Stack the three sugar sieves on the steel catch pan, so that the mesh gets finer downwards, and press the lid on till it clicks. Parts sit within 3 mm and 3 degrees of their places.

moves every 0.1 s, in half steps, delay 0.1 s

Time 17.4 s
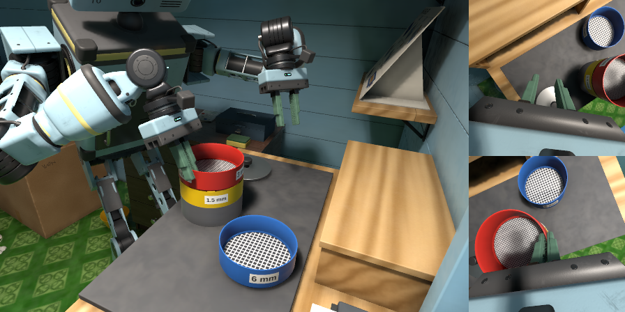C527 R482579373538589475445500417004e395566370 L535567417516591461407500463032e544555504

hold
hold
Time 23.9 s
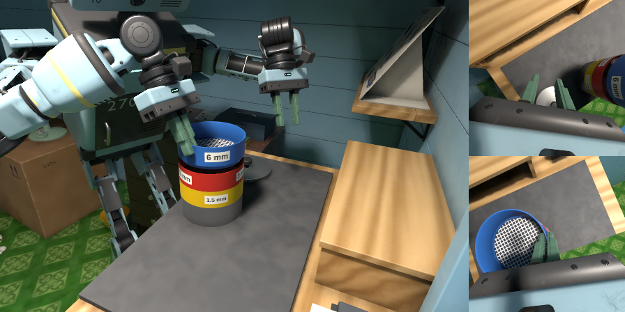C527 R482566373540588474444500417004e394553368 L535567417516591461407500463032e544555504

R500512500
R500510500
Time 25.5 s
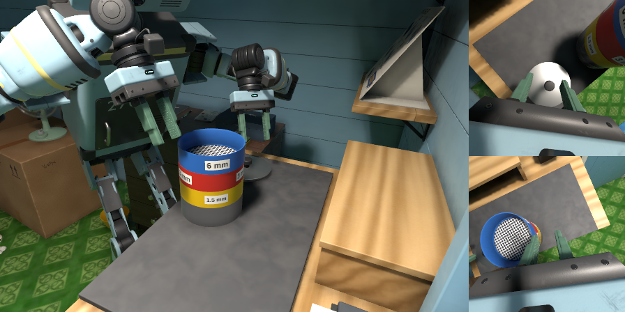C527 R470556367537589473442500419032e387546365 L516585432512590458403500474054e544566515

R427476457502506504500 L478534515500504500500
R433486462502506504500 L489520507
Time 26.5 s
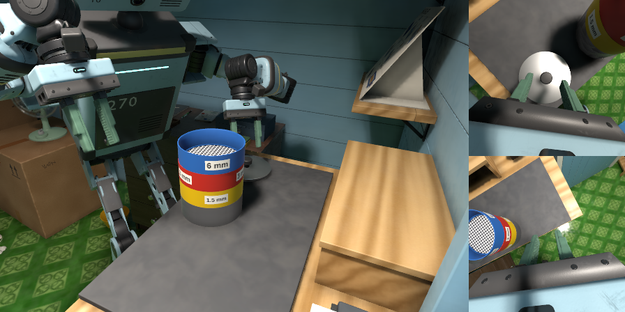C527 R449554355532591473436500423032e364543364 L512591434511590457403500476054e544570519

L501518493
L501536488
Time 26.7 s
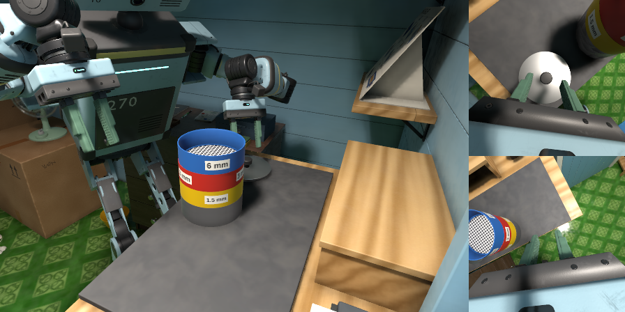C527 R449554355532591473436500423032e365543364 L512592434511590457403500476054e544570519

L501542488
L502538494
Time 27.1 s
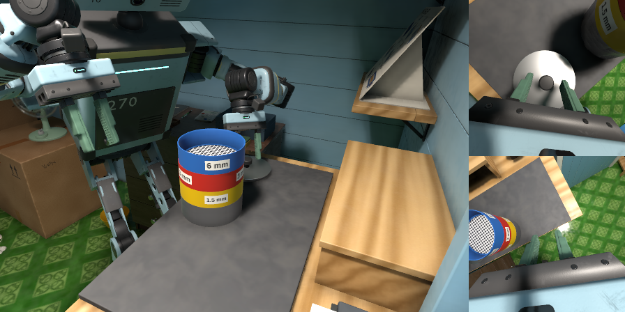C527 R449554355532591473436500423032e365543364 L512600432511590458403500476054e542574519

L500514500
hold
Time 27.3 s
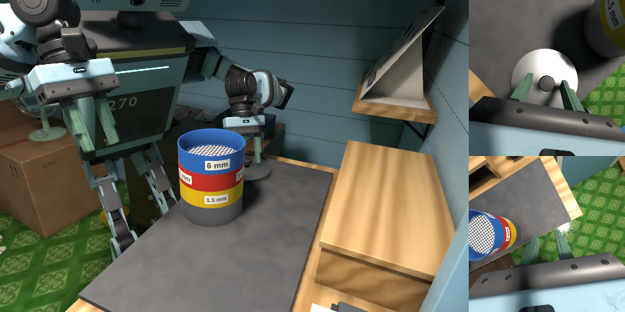C527 R449554355532591473436500423032e365543364 L512603432511590458403500476054e542576520

hold
L500500500500500500460
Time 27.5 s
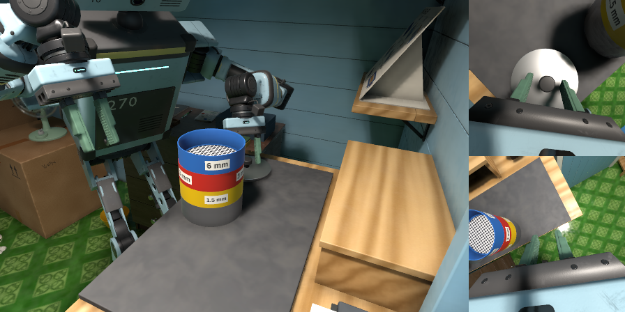C527 R449554355532591473436500423032e365543364 L512603432511590457403500476054e542576520

L500500500500500500460
L500500500500500500460
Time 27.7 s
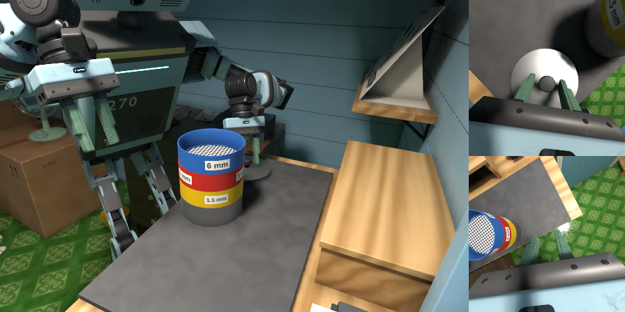C527 R449554355532591473436500423032e365543364 L512603432511590457403500476039e542576520

L500500500500500500468
hold
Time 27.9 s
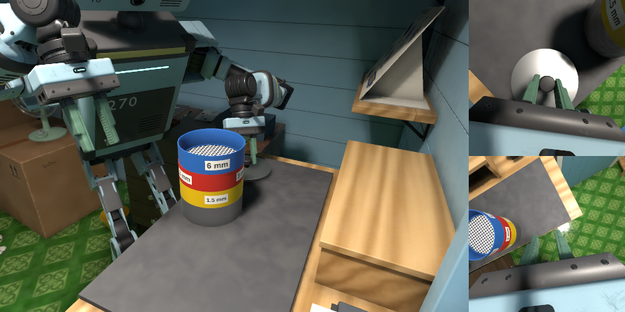C527 R449554355532591473436500423032e365543364 L512603432511590457403500476029e542576520

hold
L498472496
L497444495
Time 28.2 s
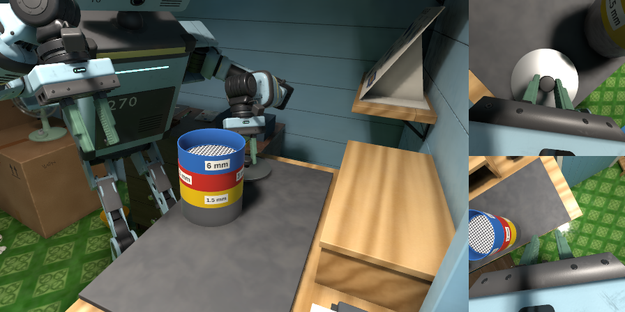C527 R449554355532591473436500423032e365543364 L512603432511590458403500476029e542576520

L496422492
L496410489
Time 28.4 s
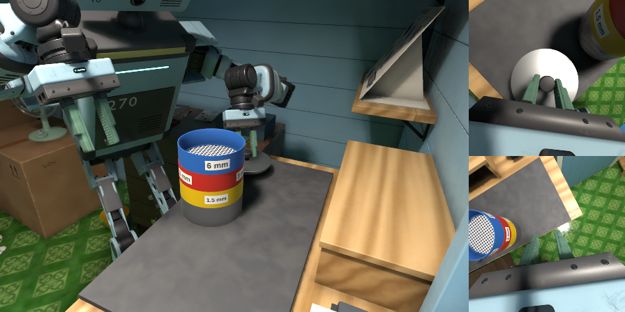C527 R449554355532591473436500423032e365543364 L512595431511590457403500476029e542573518

L496402486500502500500
L494398488e510430462
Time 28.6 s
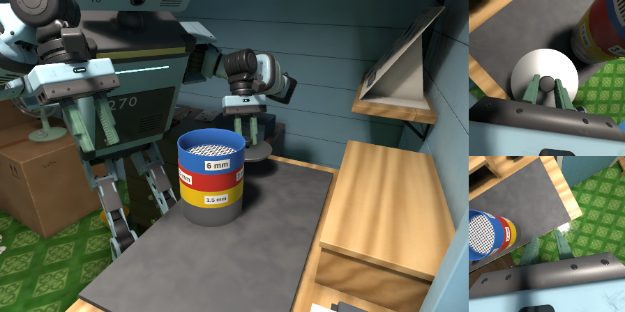C527 R449554355532591473436500423032e365543364 L511585430510590457403500476029e543569514

L494398485500502500500e509412466
R500500500 L490402477500502500500e503406467
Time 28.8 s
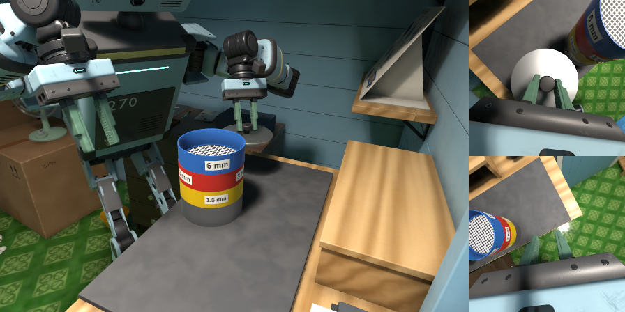C527 R449554355532591473436500423032e365543364 L511573429510590457403500477029e544562509

L481412460500502500500e492416453
L472428442500504500500e482422445
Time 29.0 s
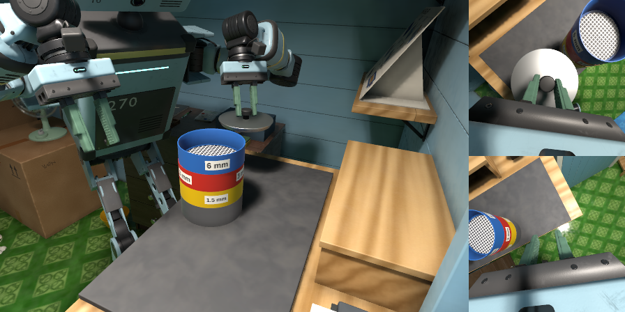C527 R449554355532591473436500423032e365543364 L509562426510590457402500478029e545551506

L465454424e471438434
L460476412
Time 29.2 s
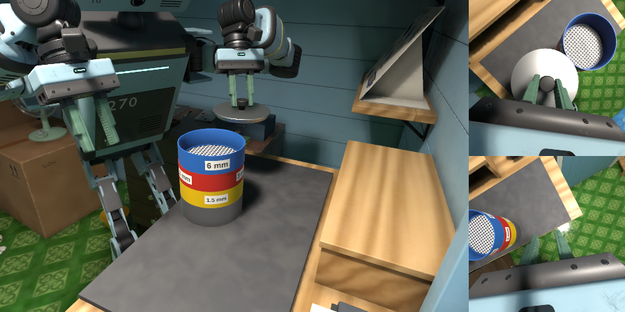C527 R449554355532591473436500423032e365543364 L506555419509590458402500480029e542543499

L457494410498502499500
L457502410497504500500
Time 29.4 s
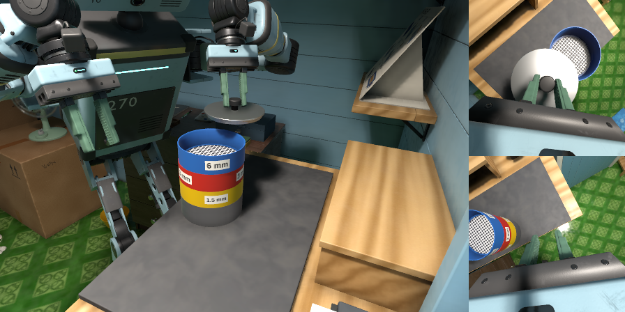C527 R449554355532591473436500423032e365543364 L501554409509590458402500480029e538538490

L462506416
L466510427498502499500
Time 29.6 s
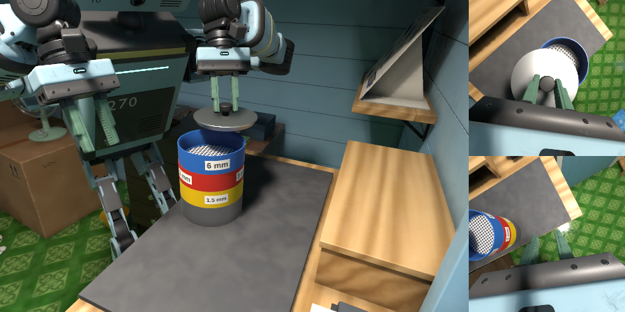C527 R449554354532591473436500423032e365543364 L496554399508590457402500481029e533537482

L472514442498502499500
L479514458
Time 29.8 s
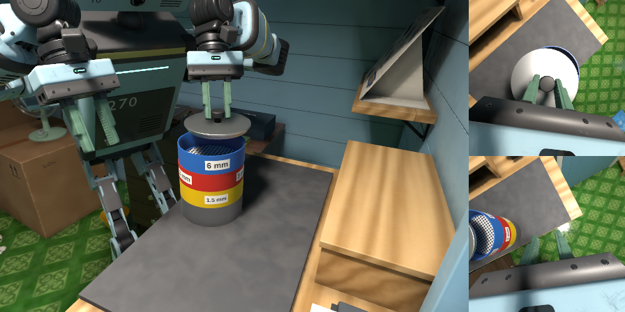C527 R449554355532591473436500423032e365543364 L492555391508590457402500482029e528536476

L490510477
hold
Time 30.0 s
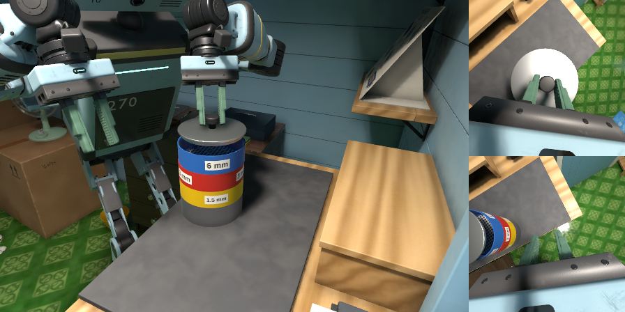C527 R449554354532591473436500423032e365543364 L491557387508590457402500482029e524536472

hold
hold
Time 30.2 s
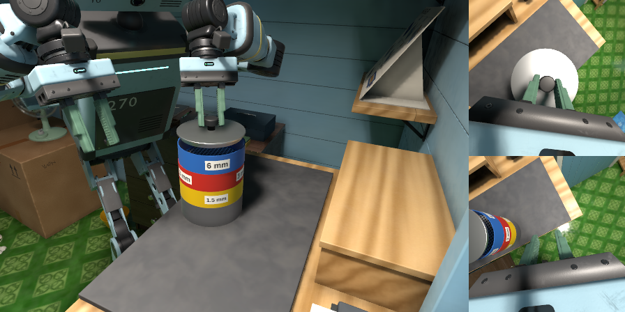C527 R449554355532591473436500423032e365543364 L490557387508590457402500482029e524537472

L499506502
L498514503
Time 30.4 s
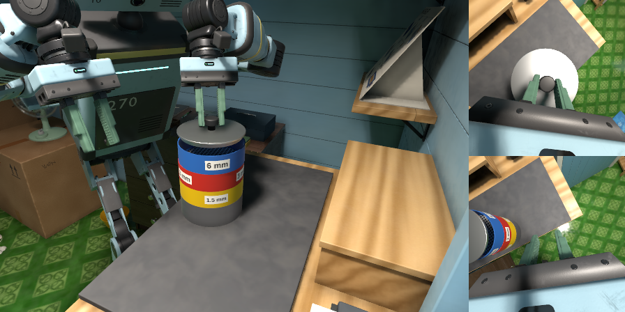C527 R449554355532591473436500423032e365543364 L490557387508590457402500482029e524537472

L500516503
L502514501
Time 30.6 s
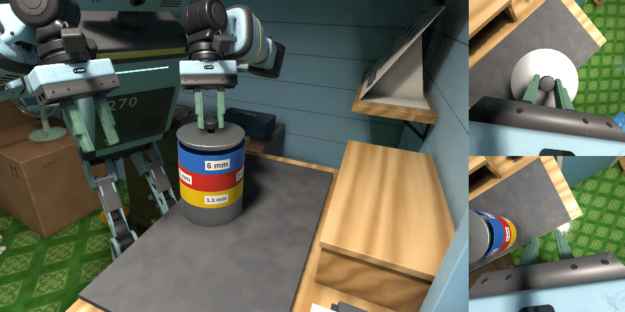C527 R449554355532591473436500423032e365543364 L490559387508590457402500482029e524538472

L500514500
L497516500
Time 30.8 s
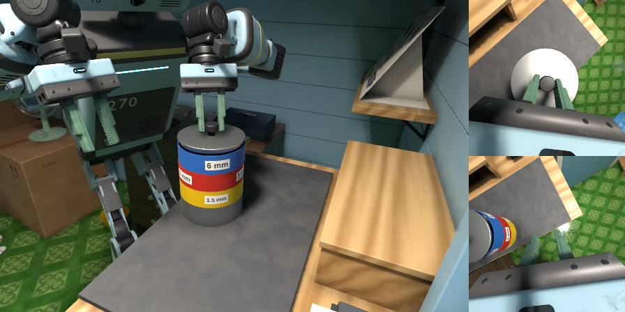C527 R449554355532591473436500423032e365543364 L490561388508590457402500482029e525539472

L499516502
L500516500
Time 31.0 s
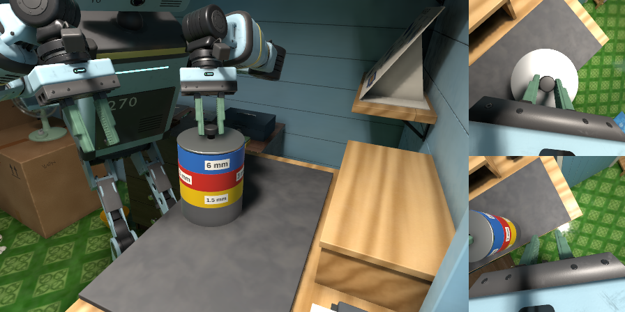C527 R449554355532591473436500423032e365543364 L490562387508590457402500482029e525540472

L500518500
L500524500
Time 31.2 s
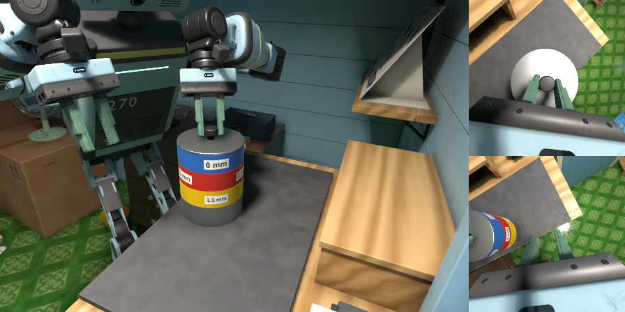C527 R449554355532591473436500423032e365543364 L490562388508589456402500482029e525540472

L500528500
L502528501
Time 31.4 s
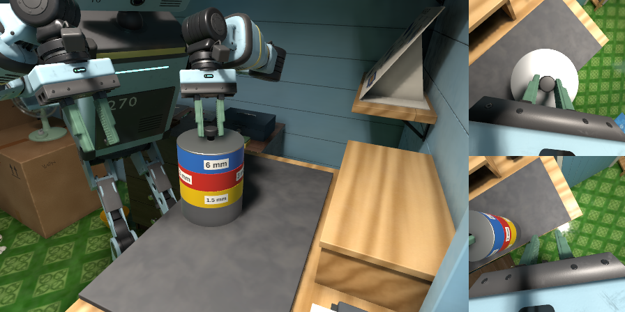C527 R449554355532591473436500423032e365543364 L490563388508589455402500482030e525541473

L502526501
hold
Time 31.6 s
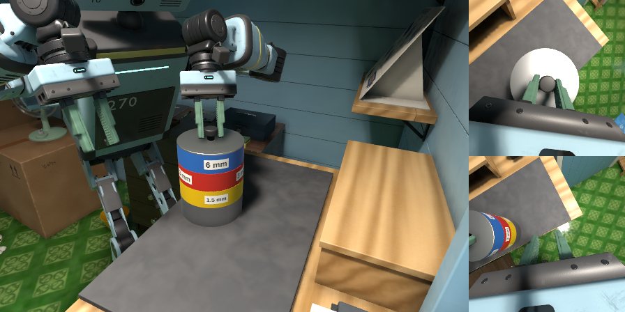C527 R449554355532591473436500423032e365543364 L490563388508589455402500482029e526541473

hold
L501510498
L501500498
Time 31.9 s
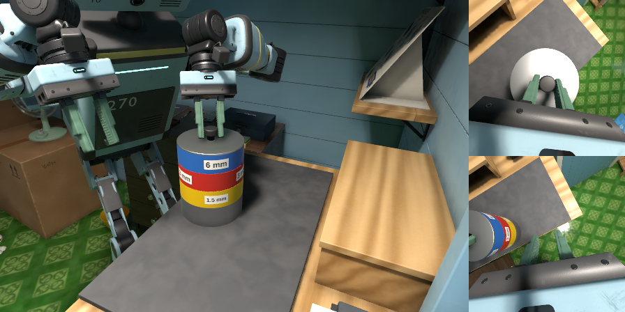C527 R449554355532591473436500423032e365543364 L490563388508589455402500482029e526541473

L501496498
L500496500503500500515
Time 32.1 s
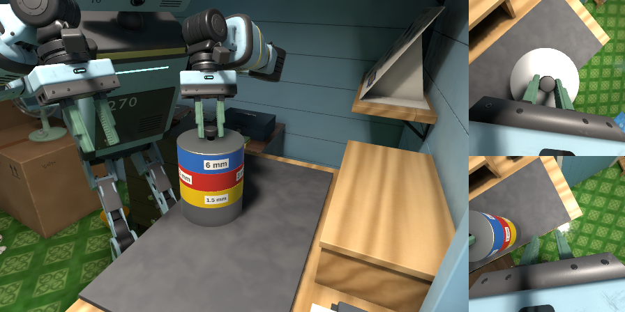C527 R449555355532591473436500423032e365543364 L490563387508590457402500482029e525541472

L499496502500500500500
hold
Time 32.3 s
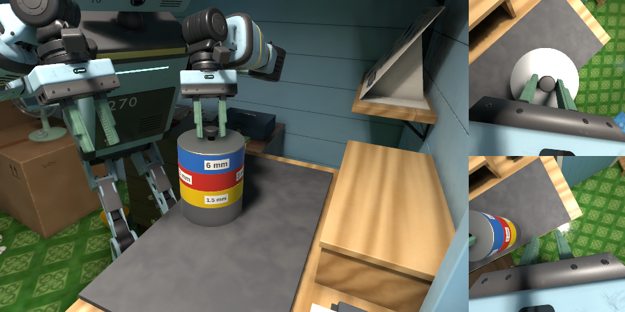C527 R449554355532591473436500423032e365543364 L490563387508590457402500482042e525540472

hold
L501496498500500500526
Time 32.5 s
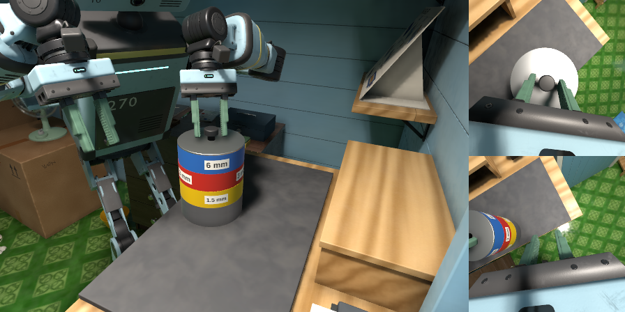C527 R449554355532591473436500423032e365543364 L490563388508590457402500482044e525540472

L500474500
L503450502
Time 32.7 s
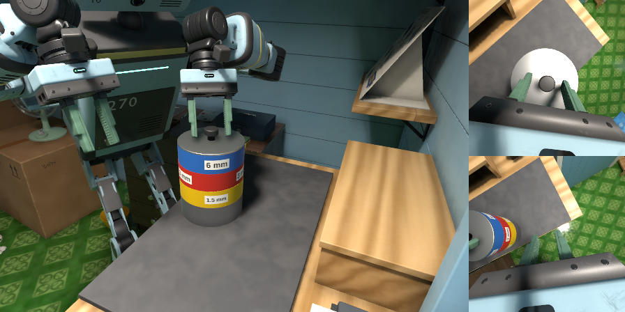C527 R449554355532591473436500423032e365543364 L490562387508590457402500482065e525540472

L517438511
L535440523
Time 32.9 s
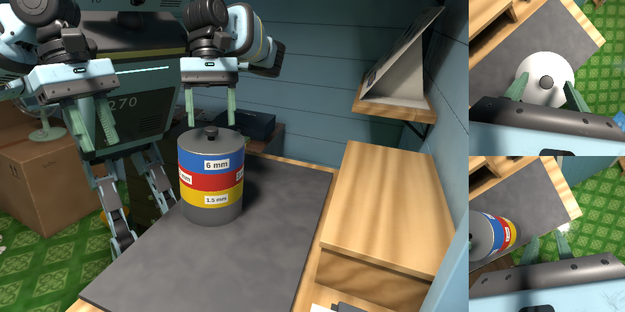C527 R449554355532591473436500423032e365543364 L491555388508590457402500482070e524537472

L557462537
L571486549
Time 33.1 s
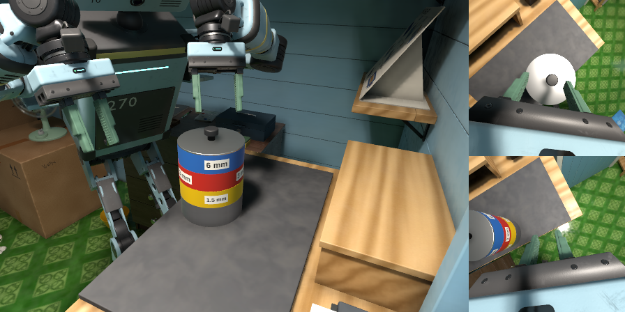C527 R449554354532591473436500423032e365543364 L496549391508590456402500482070e526534474

L571498549
L563498542
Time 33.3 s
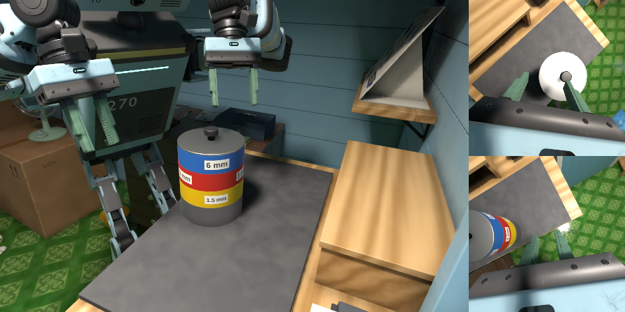C527 R449554355532591473436500423032e365543364 L504548397508590456402500482070e531534480

L552498534
L539498525
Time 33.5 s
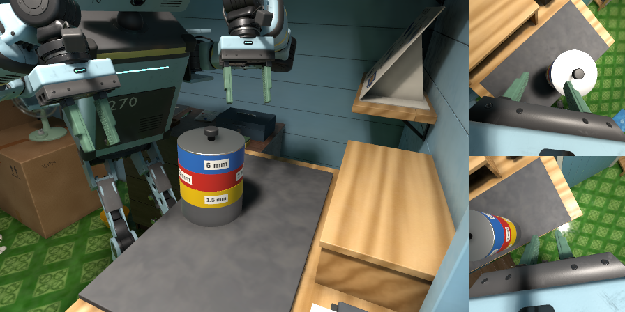C527 R449554355532591473436500423032e365543364 L511548401508590456402500482070e535535485

L520498513
hold
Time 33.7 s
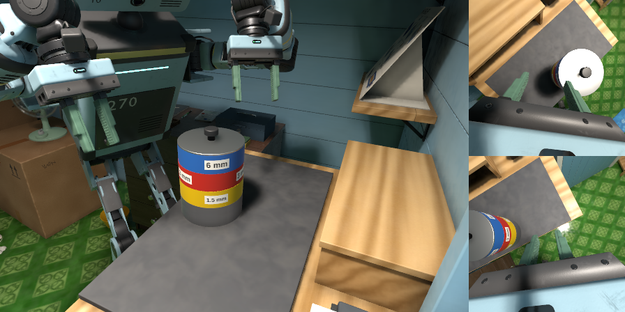C527 R449554355532591473436500423032e365543364 L514548403508590456402500482070e537536489

hold
hold
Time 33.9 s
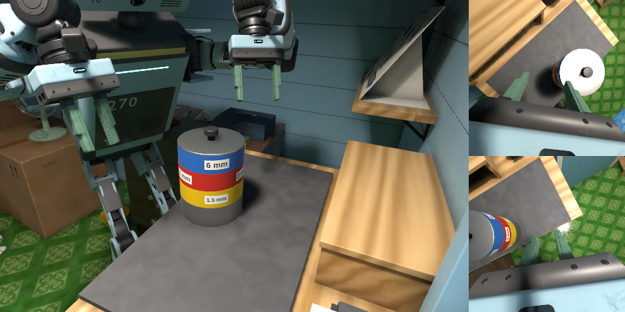C527 R449554355532591473436500423032e365543364 L515548403508590457402500482070e537536489

hold
hold
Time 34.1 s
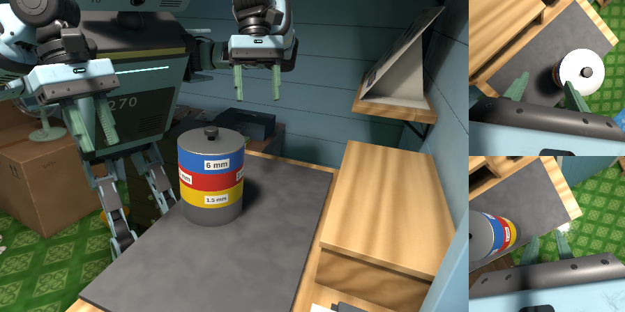C527 R449554355532591473436500423032e365543364 L514548403508590457402500482070e537536489

hold
hold
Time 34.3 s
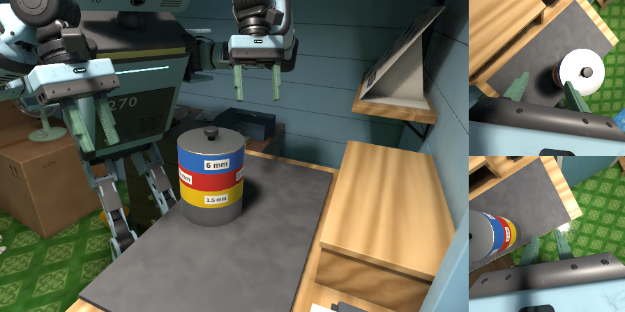C527 R449554355532591473436500423032e365543364 L514548403508590457402500482070e537536489

hold
hold
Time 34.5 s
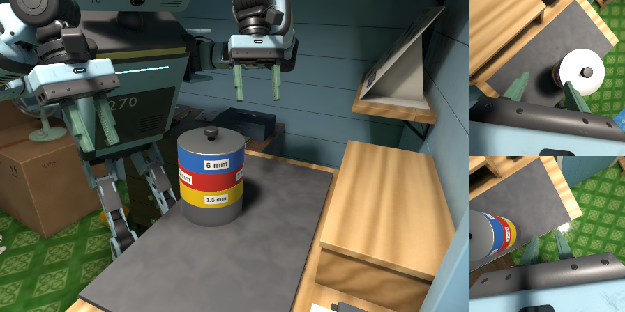C527 R449554355532591473436500423032e365543364 L514548403508590457402500482070e537536489

hold
hold
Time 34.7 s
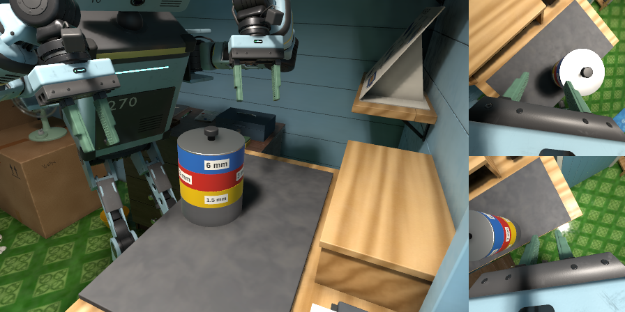C527 R449554355532591473436500423032e365543364 L514548403508590457402500482070e537536489

done
